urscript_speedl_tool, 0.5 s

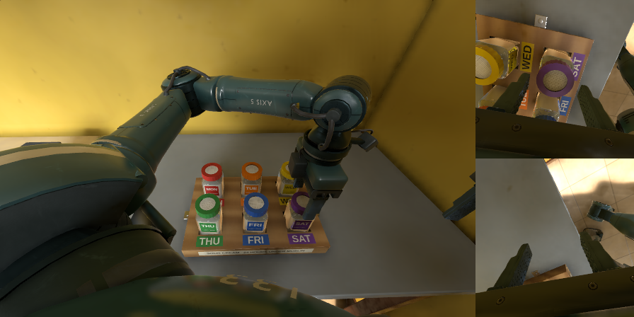R 368 274 129, 0 100 -1, -22 -1 -97, 70. L 140 309 228, 0 100 0, 0 0 -100, 70. Base. Head 40 41. Camera 442, 0 66 75, 100 0 0

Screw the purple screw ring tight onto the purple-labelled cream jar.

speedl(in_tool([0.000, 0.000, 0.000, 0.00, 0.00, 0.00]), a=5) # right
rq_move(93) # right
speedl(in_tool([-0.051, 0.024, -0.153, 0.00, 0.00, 0.00]), a=5) # left
rq_move(93) # left
set_base([0.000, 0.000, 0.000])
set_head([0.00, 0.00])
